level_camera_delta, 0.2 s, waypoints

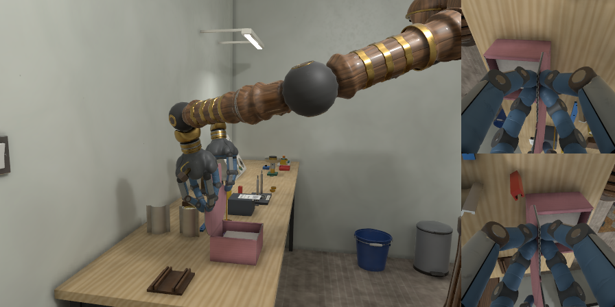R -22 314 1312, 12 96 -26, 54 -28 -79, 9, tips 0 -14 180, 14 1 180, 1 14 180, -13 -1 180. L -73 314 1071, 21 96 18, -82 27 -50, 7, tips 0 15 179, 13 0 179, 0 -12 179, -14 1 179. Base. Camera 514, 0 14 99, 100 0 0

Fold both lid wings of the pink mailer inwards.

R500500500500500500491t500508497i489499495m499488494r507501495 L500500500500500500493t500495497i493500496m500507496r507498496 B500500500
